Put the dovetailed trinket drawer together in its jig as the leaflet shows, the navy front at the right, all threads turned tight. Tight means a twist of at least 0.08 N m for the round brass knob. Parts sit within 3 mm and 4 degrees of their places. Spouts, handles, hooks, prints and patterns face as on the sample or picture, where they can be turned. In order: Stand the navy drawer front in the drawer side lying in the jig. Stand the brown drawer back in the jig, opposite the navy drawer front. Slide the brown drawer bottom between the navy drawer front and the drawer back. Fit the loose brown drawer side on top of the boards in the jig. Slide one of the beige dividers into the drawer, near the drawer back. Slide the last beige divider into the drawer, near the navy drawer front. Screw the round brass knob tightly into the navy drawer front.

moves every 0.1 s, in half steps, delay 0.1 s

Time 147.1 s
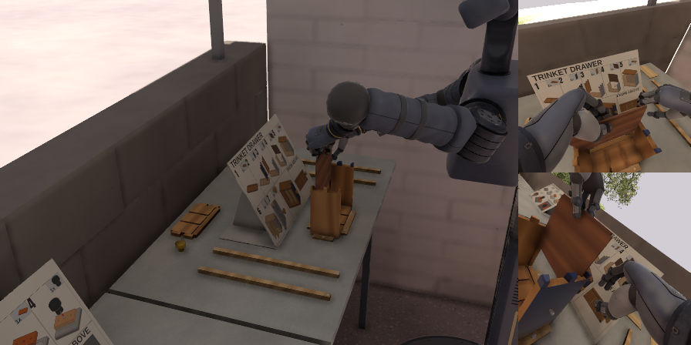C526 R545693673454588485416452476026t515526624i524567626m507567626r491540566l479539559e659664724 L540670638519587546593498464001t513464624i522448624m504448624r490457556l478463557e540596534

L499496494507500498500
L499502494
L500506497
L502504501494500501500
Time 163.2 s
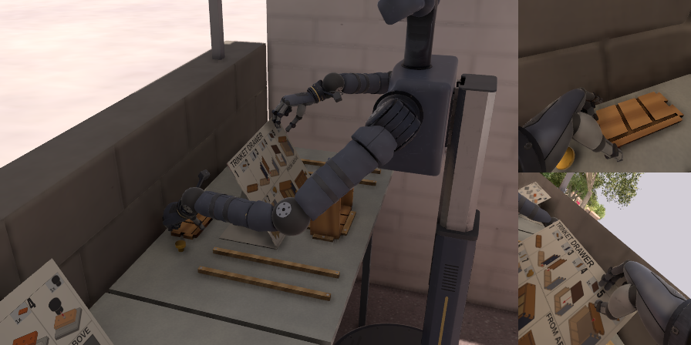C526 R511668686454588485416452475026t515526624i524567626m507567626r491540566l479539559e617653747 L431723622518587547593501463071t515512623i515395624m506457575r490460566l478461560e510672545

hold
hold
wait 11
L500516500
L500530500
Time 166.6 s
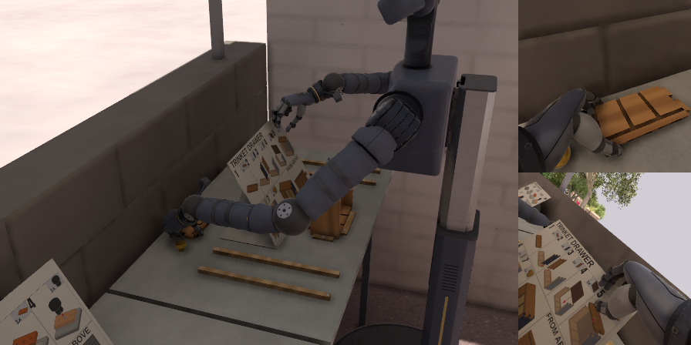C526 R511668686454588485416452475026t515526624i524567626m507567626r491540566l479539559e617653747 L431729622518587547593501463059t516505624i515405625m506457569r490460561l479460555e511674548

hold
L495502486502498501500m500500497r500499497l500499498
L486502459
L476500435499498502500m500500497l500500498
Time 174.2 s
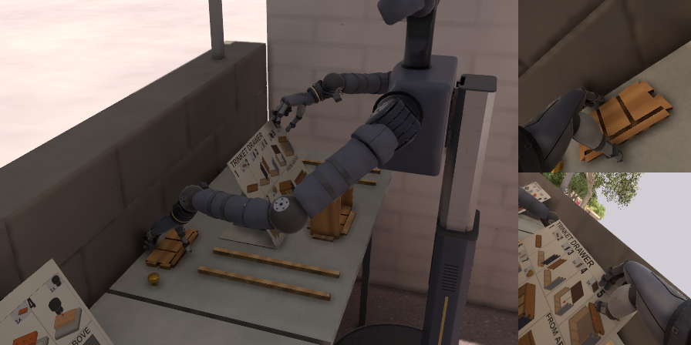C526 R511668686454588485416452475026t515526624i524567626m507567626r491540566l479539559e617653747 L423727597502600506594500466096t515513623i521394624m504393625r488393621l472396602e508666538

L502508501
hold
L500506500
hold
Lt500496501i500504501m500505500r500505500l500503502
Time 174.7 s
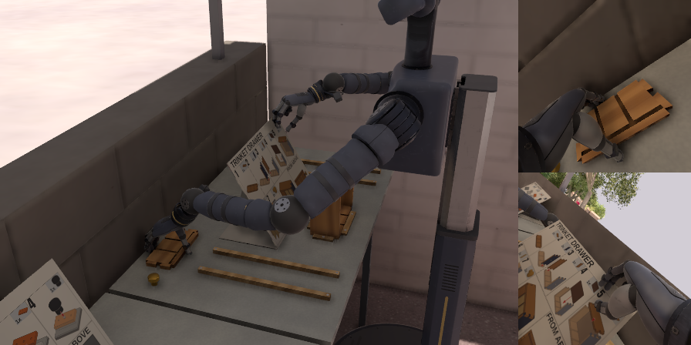C526 R511668686454588485416452475026t515526624i524567626m507567626r491540566l479539559e617653747 L423728597501600507594502467096t515512623i521394624m504394625r488393621l472396602e509667539

Lt500495501
Lt500494501i500505501m500506500r500505500l501503502
Lt500493501i500506501m500507501r500505500l501504502
Lt500493500i500506500m500507501r500505500l501504502
Lt500499500r500505500l500504502
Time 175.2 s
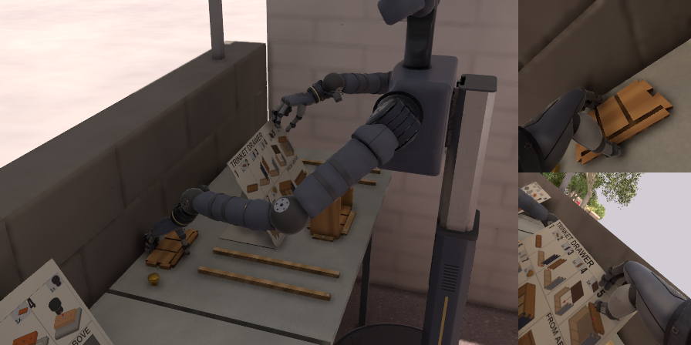C526 R511668686454588485416452475026t515526624i524567626m507567626r491540566l479539559e617653747 L423729598501600507594501466092t515505624i521401626m504396624r488400621l473401605e509667539

L501506498i500498500m500507501r500505500l500504502
Lr500505500l500504502
Lr500501500l500504502
Ll500504502
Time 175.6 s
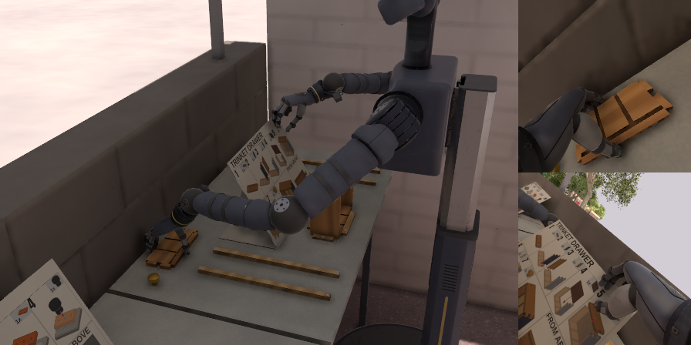C526 R511668686454588485416452475026t515526624i524567626m507567626r491540566l479539559e617653747 L423728598501600507594502466093t515507624i521400626m504398625r488405621l473407608e509667539

Lm500506501l500505501
Lt500487502i500505501m501504501r500501500l500496498
Lt500475502i500511502m501507501r500503501
Lt501466501i500515502m501510501r500505501
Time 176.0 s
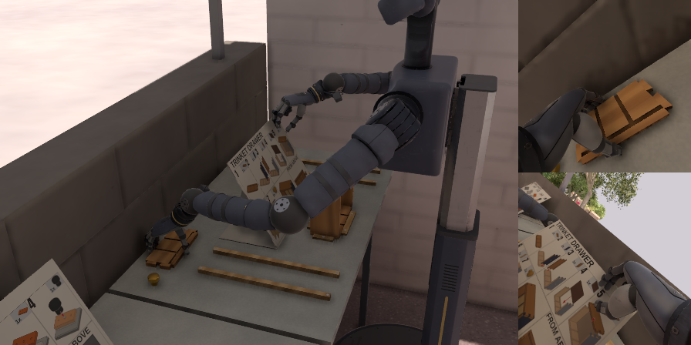C526 R511668686454588485416452475026t515526624i524567626m507567626r491540566l479539559e617653747 L423728598501600507594502466089t515504624i521401626m504398625r488404621l472408608e509667539

Lt501469500i500515502m500510501
Li500517502
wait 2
Rt500499500i500502500
Rt500491502i500511502m500506501r499499505l500500501
Rt500477502i499524502m499519502r499501526l501498514
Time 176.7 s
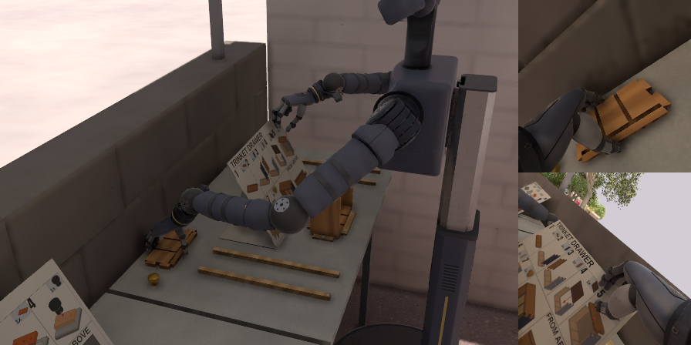C526 R511668686454588485416452475027t515526625i524568626m507567626r490540566l479539559e617653747 L423728598501600507594502466085t516501625i521401626m504401625r487402621l472405606e509667539

Rt500468500i498530500m498528502r496527551l499510538
Rt500471497i497527497m498529500r496553550l493542547
Rt500482496m498522497r498564528l491562530
Rr501538507l494552507
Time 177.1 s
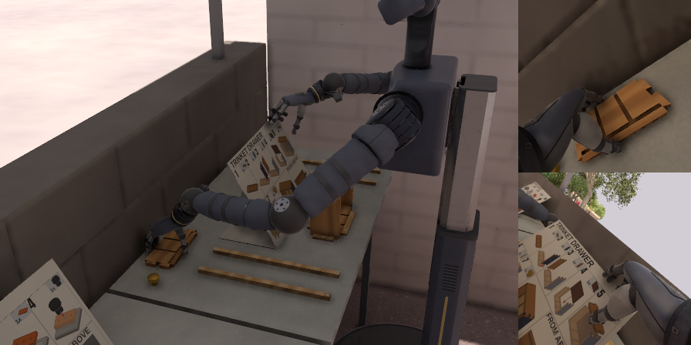C526 R511668686454588485416452475086t515496625i522599626m505594628r487562616l478548598e617653747 L423728598501600507594502466085t516501625i521401626m504401625r487402621l472405606e509667539

Rr501516499l499528493
Rm500502500r500508498l501511494
hold
hold
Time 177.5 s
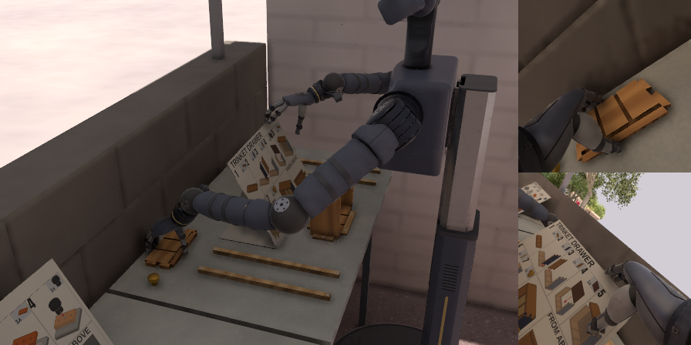C526 R511668686454588485416452475096t515488623i521604625m504607625r487604622l473600604e617653747 L423728598501600507594502466085t516501625i521401626m504401625r487402621l472405606e509667539

Rr500501500
hold
hold
Lt499472499r501507501
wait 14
L504478498
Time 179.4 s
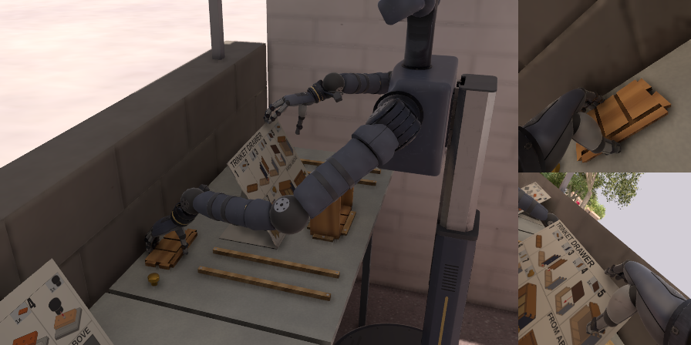C526 R511668686454588485416452475096t515488623i521604625m504607625r487607621l473601604e617653747 L423728598501600507594502466085t515501625i521401626m504401625r488402622l472405606e509667539

L507446498502498494500
L516418499507496488500
L531410498510494477500
L541404498513490470500t501471500i499517502m499507500r501506500
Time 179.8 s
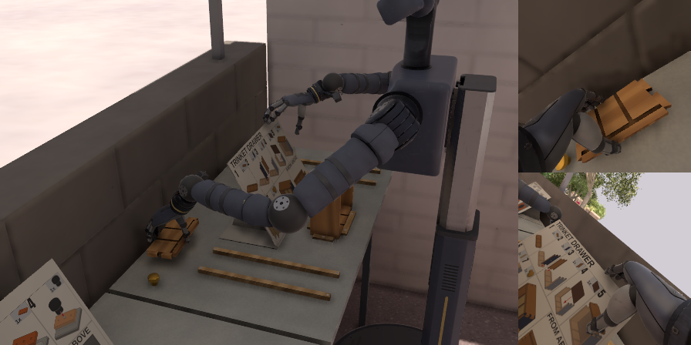C526 R511668686455588485416452475096t515488623i521604625m504607625r487607621l473602604e616653747 L427713597510599511595494469084t515501625i521402626m504402626r488403622l472405606e508662534

L547406498514488468500
L547408498515488466500
L547408498515490466500e493464480
L545406496515490466500
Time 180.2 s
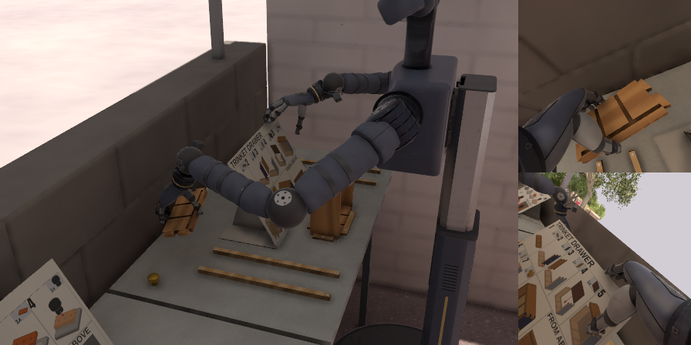C526 R511668686454588485416452475096t515488623i521604625m504607625r487607621l473602604e617653747 L437696597530593522594476475084t516501625i520402626m503402625r488403621l472405606e507657530

L548406496515488466500
L548408499515488466500
L548410496515490466500
L547408498515490466500
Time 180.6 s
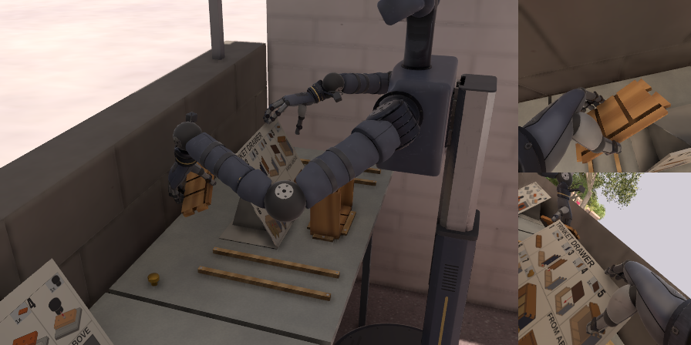C526 R511668686454588485416452475096t515488623i521604625m504607625r487607621l473602604e616653747 L448675597549580535587456479084t516501625i520402626m503402625r488403621l472405606e506650526

L548408499515488466500
L550410497515488466500
L550414497515490466500t499471500i501518502m500506500r500507501
L550422500517490468500
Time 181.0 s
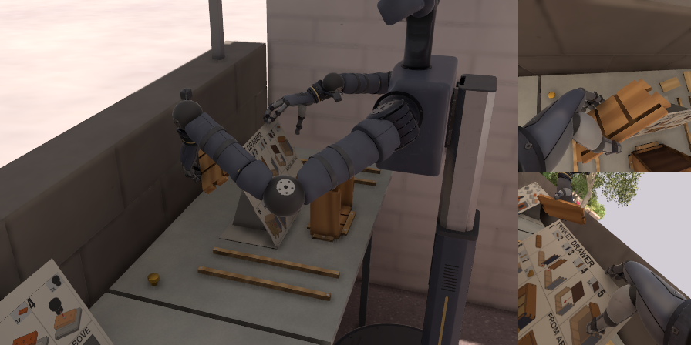C526 R511668686454588485416452475096t515488623i521604625m504607625r487607621l473602603e616653747 L460655597563562548576438481084t516501625i520402626m503402625r488403621l472405606e505646525

L553434502515490466500e506488485
L555458506514490465500
L559480512514490465500
L562506517514490465500
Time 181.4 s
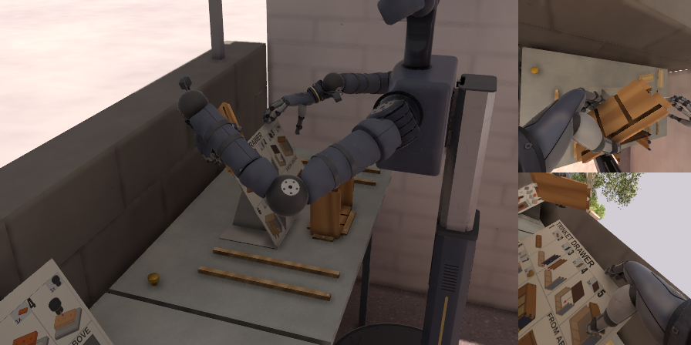C526 R511668686454588485416452475096t515488623i521604625m504607625r487607621l473602603e617653747 L474642599572535560557421478085t515502625i521402626m503402625r487403622l472405606e508645520

L564526518512490467500
L568546523511492466500
L571558525511492466500
L570564527511490466500
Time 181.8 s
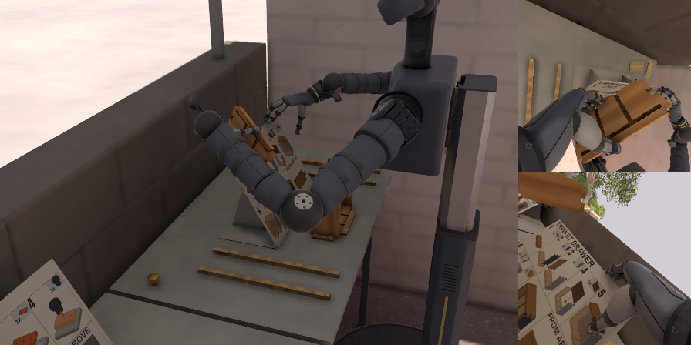C526 R511668686455588485416452475096t515488623i521604625m504607625r487607621l473603603e617653747 L487649604574514566539412475085t515502625i521402626m503402625r487403622l472405606e514650515

L570566527511490466500
L572566527511492466500
L568562526510492467500
L548544519507494478500
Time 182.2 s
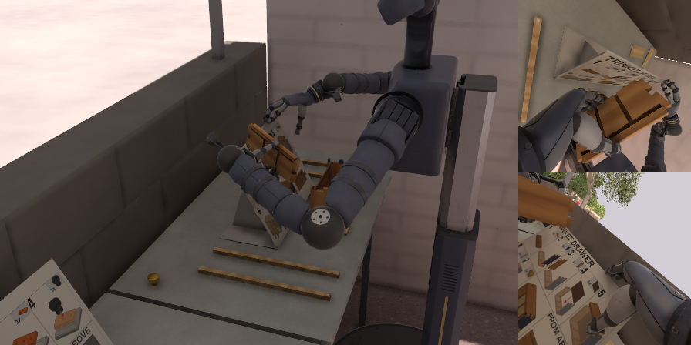C526 R511668686454588485416452475096t515488623i521604625m504607625r487607621l473603603e617653747 L504664611568486572514406469085t515502625i521402626m503402625r487403622l472405606e528659507

L527524510504498488500
hold
L502502501
L500500500500500500500
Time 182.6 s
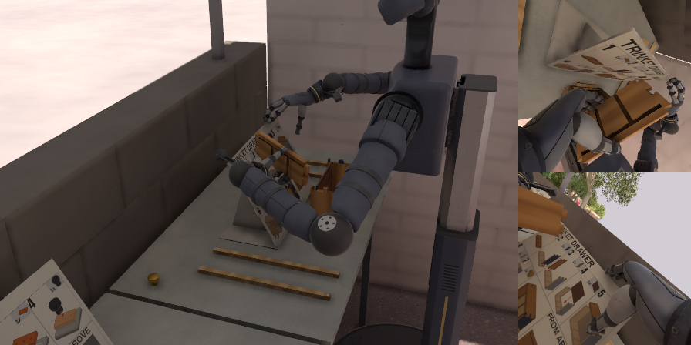C526 R511668686454588485416452475096t515488623i521604625m504607625r487607621l472603603e617653747 L508667612566481572509406467085t515502625i521402626m503402625r487403622l472405606e530661506

hold
hold
hold
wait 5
B496500500
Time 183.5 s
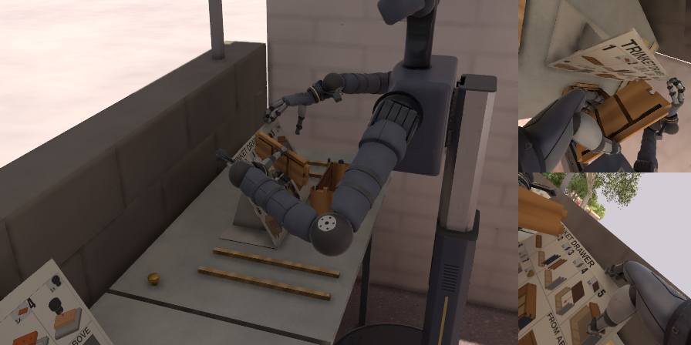C526 R511668686454588485416452475096t515488623i521604625m504607625r487607621l472603603e617653747 L508667612566481572509406467085t515502625i521402626m503402625r487403622l472405606e530661506

B487500501
B475500501
B463500501
B453500502
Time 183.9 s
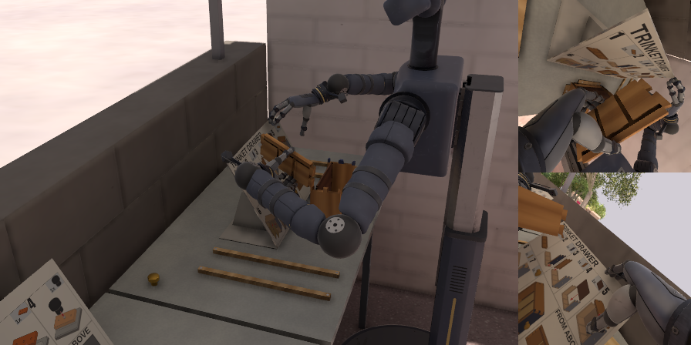C526 R520669682455588484416452475096t515488623i521604625m504607625r487607621l472603603e626653744 L516667608566481573509406467085t515502625i521402626m503402625r487403622l472405606e540661503

B446500502
B441500502
B438500503
B437500503
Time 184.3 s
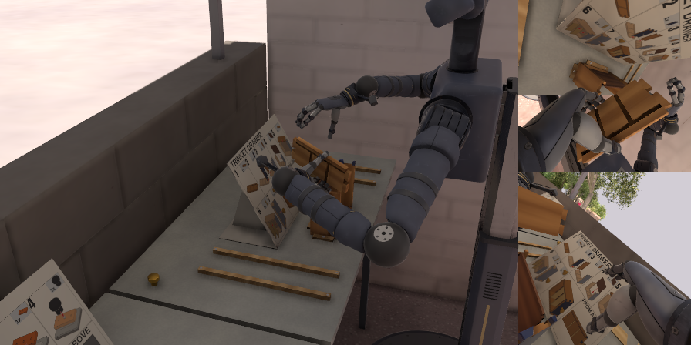C526 R544668672455588484416452475096t515488623i521604625m504607625r487607621l472603603e649653734 L541667598566481573509406467085t515502625i521402626m503402625r487403622l472405606e565661493

B438500503
B442500503
Li499518502m501506500r501506501 B448500503
B456500502
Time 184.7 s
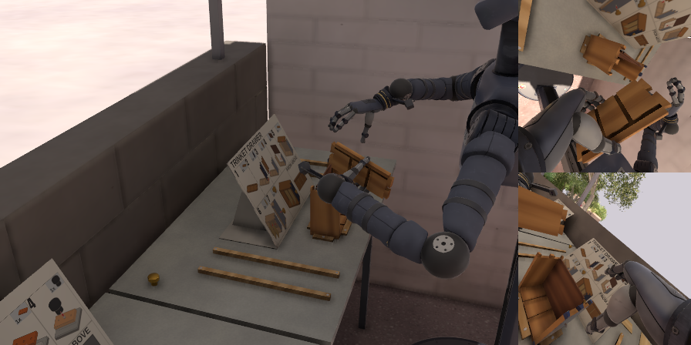C526 R568668662454588484416452474096t515488623i521604625m504607625r487607621l472603603e672653725 L566666588565481574510406467084t515502625i521402626m503402625r487403622l472405606e590661483

B466500501
B478500501
B490500500
hold
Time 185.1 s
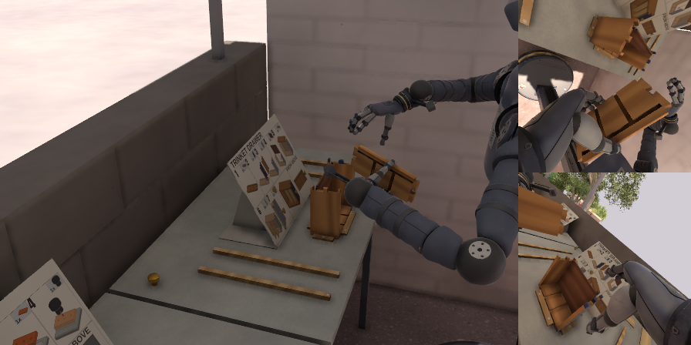C526 R578668657454588484417452474096t515488623i521604625m504607625r487607621l472603603e681653722 L576666583565481574510406467084t515502625i521402626m504402625r488403622l472405606e600661479

hold
hold
hold
hold
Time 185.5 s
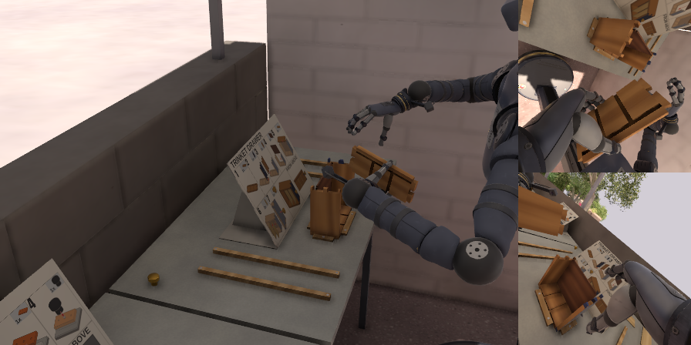C526 R577669658455588484416452474096t515488623i521604625m504607625r487607621l472603603e682653721 L575667584565481574509406467084t515502625i521402626m504402625r488403622l472405606e600661479

hold
hold
hold
hold
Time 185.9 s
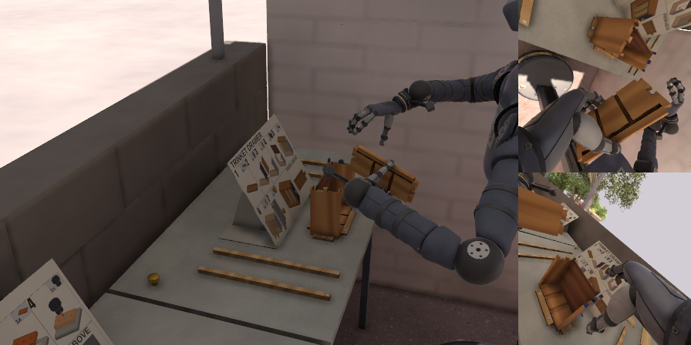C526 R577668658455588484416452474096t515488623i521604625m504607625r487607621l472603603e682653721 L575667584565481574510406467084t515502625i521402626m504402625r488403622l472405606e600661479

hold
hold
hold
R501500496499498502500 L500502503501500498500
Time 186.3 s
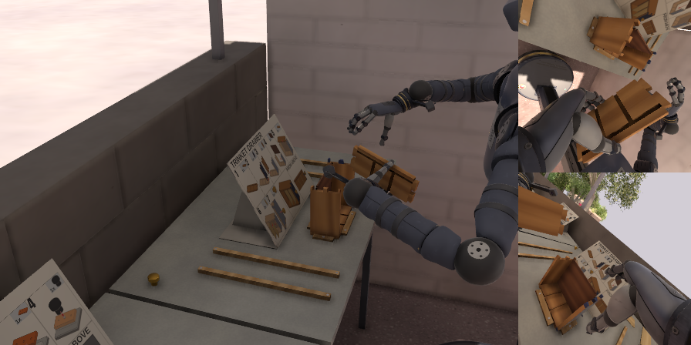C526 R578668658455588484416452474096t515488623i521604625m504607625r487607621l472603603e682653721 L576667584565481574510406467084t515502625i521402626m504402625r488403622l472405606e600661479

R503504470495490506500 L502512514504504488500
R505506444490482510500 L505522526506508475500
R505508434489478512500 L506526535507510470500
R505510434489478512500 L505526536507510470500
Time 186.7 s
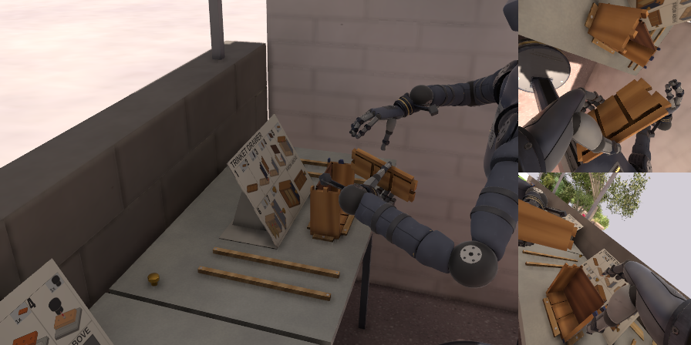C526 R578669649452584475422446469096t515488623i521604625m504607625r487607621l472603603e681656720 L576670588565470570496407464084t515502625i521402626m504402625r488403622l472405606e599665483

R506510432489478512500 L506526535507508470500
R507508430488478513500 L508526533510508470500
R507508430488478513500 L508526533510508470500
R506508432487478510500 L508526533507508470500t501471500i500518502m500506500r500505500
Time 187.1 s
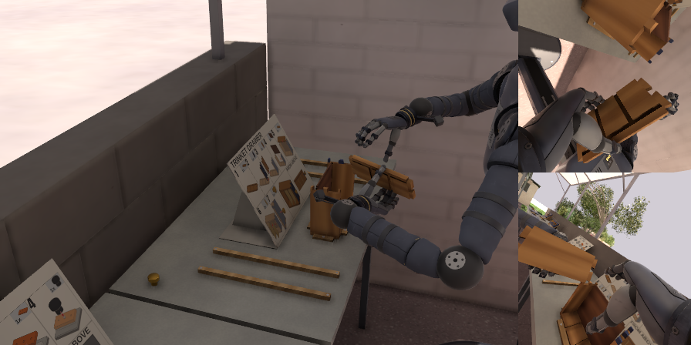C526 R579671633450577460434436461096t515488623i521604625m504607625r487607621l472603603e677663716 L577675595560451563472413459085t515502625i521402626m504402625r488403622l472405606e597675494

R503508432487478510500 L508526533507510470500
R504508435489478512500 L508524533508508473500
R505506454493484510500 L505516524504506481500
R504502475496492505500 L503508512503504490500
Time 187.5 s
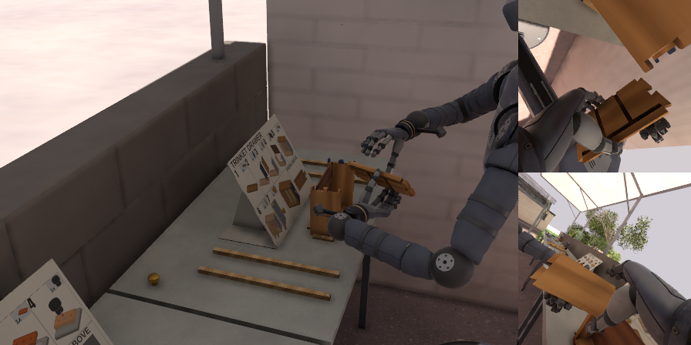C526 R580672617451568445447427457096t515488623i521604625m504607625r487607621l472603603e670669712 L579680602551435556451424457084t516502625i521402626m504402625r487403621l472405606e597684506

R503500490499496502500
L502500501
R500500500 L500500500500500500500
hold
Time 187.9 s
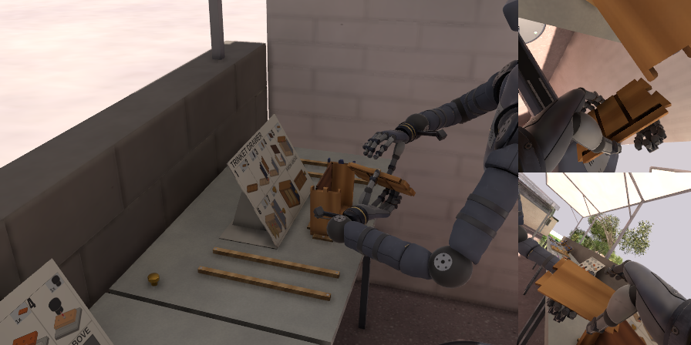C526 R580672616452567444448426456096t515488623i521604625m504607625r487607621l472603603e669668712 L579681603550434555449425457084t516502625i521402626m504402625r487403621l472405606e597684507

hold
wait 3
R492510491498500499500
R483522482498502499500
R484522481
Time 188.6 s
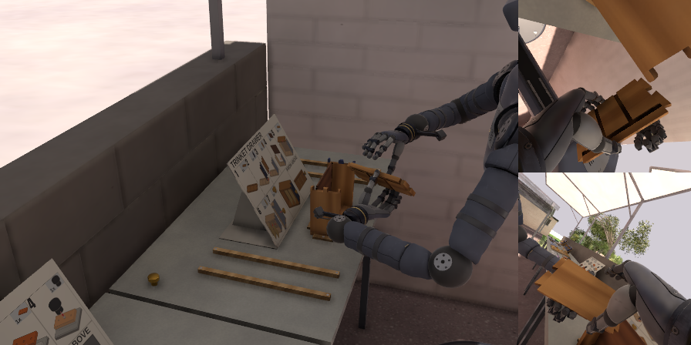C526 R580673615452567443448426457096t515488623i521604625m504607625r487607621l472603603e668669712 L579681603550434555449425457084t516502625i521402626m504402625r487403621l472405606e597684507

R486518485
R488518486
R488516486 Lt499471500m499506500r501506501
R494510491
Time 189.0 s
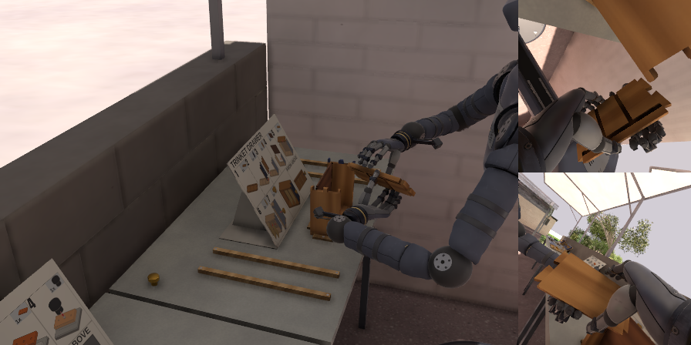C526 R576678612452567443447426457096t515488623i521604625m504607625r487607621l472603603e665674707 L579681603550434555449426457084t516502625i521402626m504402625r487403621l472405606e597684507

hold
hold
R500498500
hold
hold
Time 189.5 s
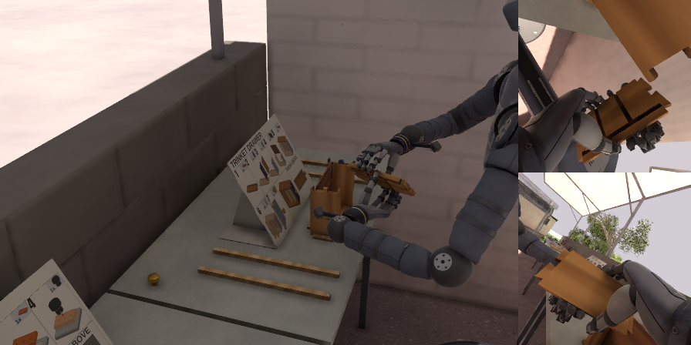C526 R575679610452567444447426457096t515488623i521604625m504607625r487607621l472603603e665676706 L579681603550434555449425457084t516502625i521402626m503402625r488403622l472405606e597684507

Rt500508502i500497501m500496500r500496500l500497502
Rt500511502i500496501m500495500r500495500l500496502
Rr500495500l500496502
Rt500502500i500497500m500495500r500495500l500496502
Rt500499500i500502500m500495500r500495500l500495502
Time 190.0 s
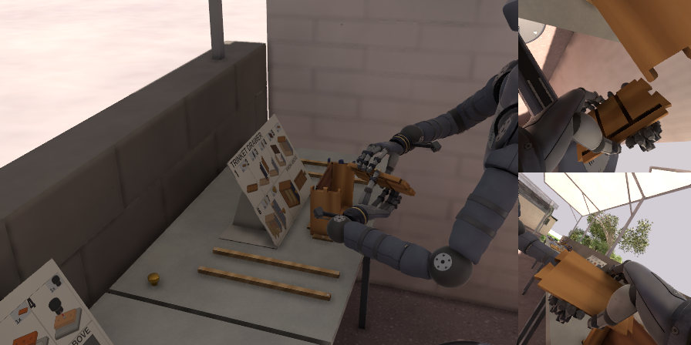C526 R575679610452567444447426457091t515495624i521601626m504602625r487602621l473598606e665676706 L579681603550434555449426457085t515502625i521402626m503402625r488403622l472405606e597684507

Rm500495500r500495500l499495502
Rm500495500r500495500
Rm500495500r500495500l500495501
Rt500507501i500496501m500499500r500499500l500503499
Rt500522502i500489502m500497500r500498500l500505498
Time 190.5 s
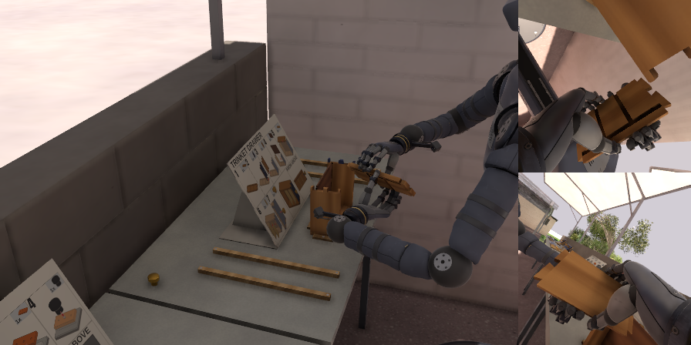C526 R575679610452567444448426457092t515493624i521602625m504596625r487595621l472591608e665676706 L579681603550434555449425457084t515502625i521402626m503402625r488403622l472405606e597684507

Rt501536501i500483503m500493500r500496501
Rt502538500i500483503m500490500r501494501l500501500
Rt502538499i499483502m500488500r501493501l500501500
Rr501494501
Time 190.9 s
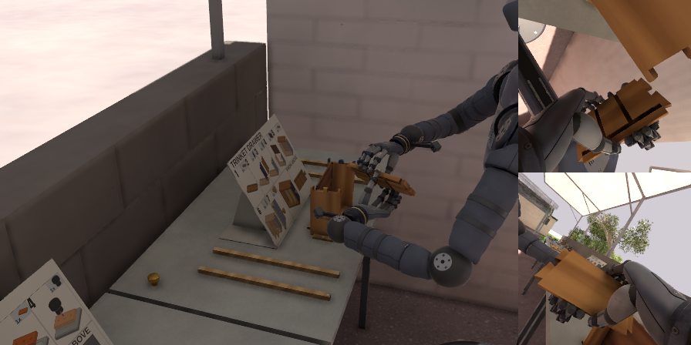C526 R575679610452567444447426457085t515498625i521598626m504597625r487597621l473594608e665676706 L579681603550434555449426457085t515502625i521402626m503402625r488403622l472405606e597684507

hold
Ri500483502
Li500519502m500505500r500505500
Lt500477500i500515502m500504500r500504500l500501501
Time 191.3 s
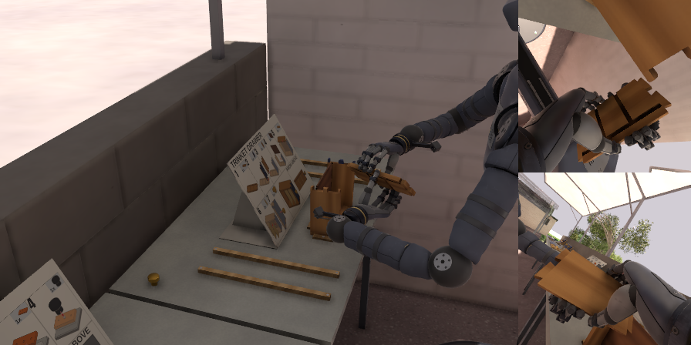C526 R575679610452567444448426457085t515498625i521597626m504597625r488596622l473594608e665675706 L579681603550434555449425457085t515502625i521402626m503402625r488403622l472405606e597684507

Lt500491501i500506501m500502500r500501500l500500501
Lt500501500i500499500m500499500r500499500l500499500
Lt500502500i500498500m500498500r500498500l500498499
Rt501537499 Lt500502500i500497500m500496500r500497500l500496498
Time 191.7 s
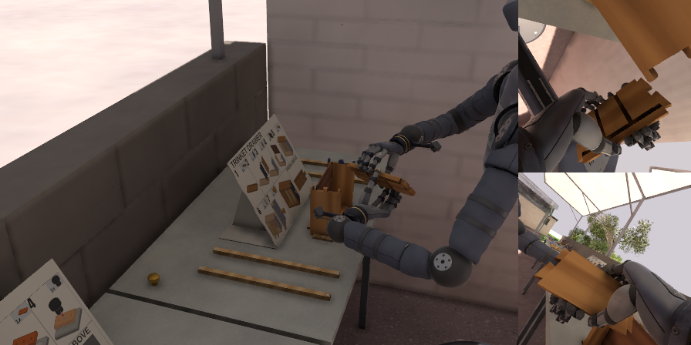C526 R575679610452567444448426457085t515498625i521598626m504597625r488596622l473594608e665676706 L579681603550434555449425457088t515504624i521401626m503401625r487402622l472405607e597684507

Lt500503500i500497499m500496500r500496500l500495498
Lt500507499i500496499m500493500r500493500l500492496
Lr500493500l500492495
Li500495498m501497500l499494497
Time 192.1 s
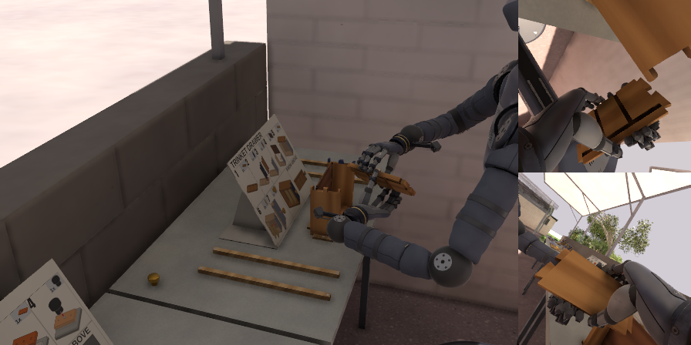C526 R575679610452567444447426457085t515498625i521598626m504597625r488596622l473594608e665676706 L579681603550434555449425457096t515510624i521398625m503395625r487396622l472398604e597684507

Li500497499l499498499
Ll499498499
Rt500537499m501488500r500495500
hold
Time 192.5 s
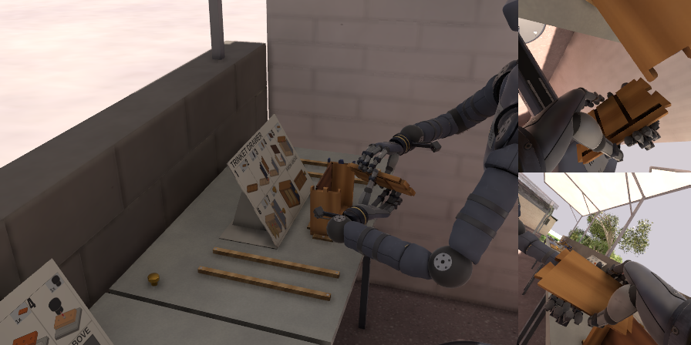C526 R575679610452567444447426457085t515498625i521598626m504597625r488596622l473594608e665676706 L579681603550434555449426457096t515512623i521395624m504394625r487393622l472395602e597684507

hold
hold
Rr500493501
hold
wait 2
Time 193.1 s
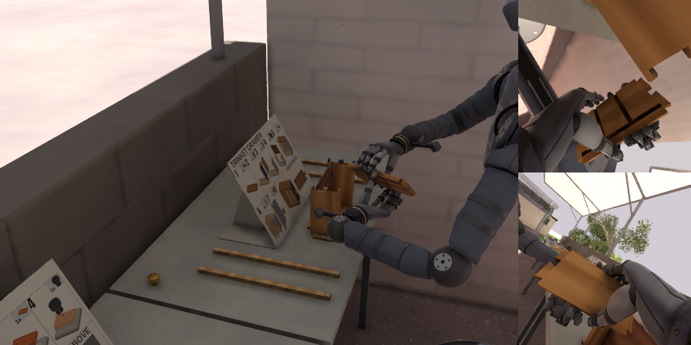C526 R575679610452567444447426457085t515497625i521597626m504597625r487596622l473594608e665676706 L579681603550434555449426457096t515512623i521394624m504394625r487393622l472395602e597684507

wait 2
L501502498
hold
L500500500
hold
Rt499536499r500494500
hold
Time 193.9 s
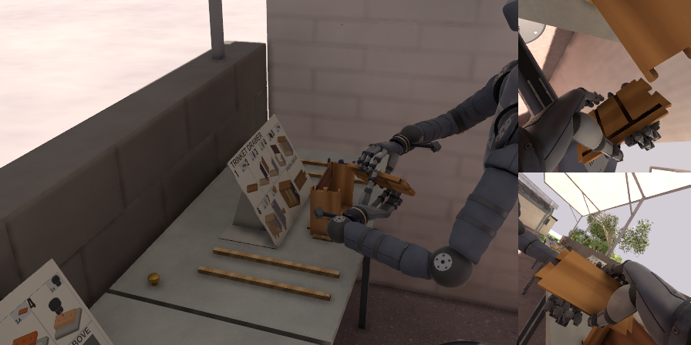C526 R575679610452567444447426457085t515497625i521597626m504597625r487596622l473594608e665676706 L579681603550434555449426457096t515512623i521394624m504394625r487393622l472395602e597684507

hold
hold
R492484507500508493500 L486518485
R484470515504516485500 L474534471
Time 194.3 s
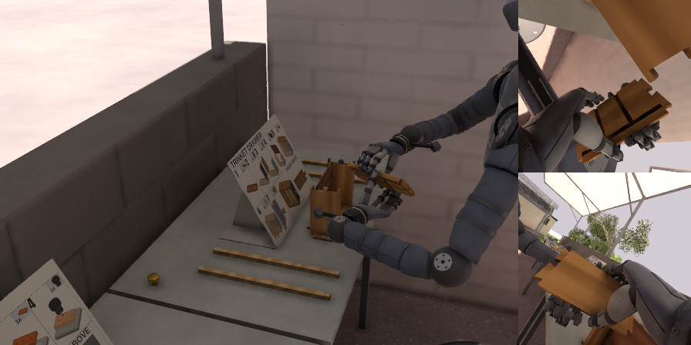C526 R575679611452568444446427458085t515497625i521597626m504597625r487596621l473594608e665676706 L578681603550434555449426457096t515512623i521394624m504394625r487393622l472395602e597684507

R482466517505518484500 L480532477503500512500
R482466517505518484500 L495522494506500525500
R483470520505520484500 L507510508507498530500
R483474520504520485500 L512504514506498535500
